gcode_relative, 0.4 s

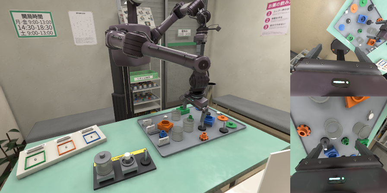R 547 -181 92, -13 29 -95, -88 41 24, 110. L 504 93 376, 0 0 -100, 0 -100 0, 110. Base. Camera 698 -882 452, -51 79 -35, 85 53 -5

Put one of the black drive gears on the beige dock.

T1 G91 G1 X33.7 Y4.9 Z17.9 A-10.0 B-5.6 C13.2 S110.0
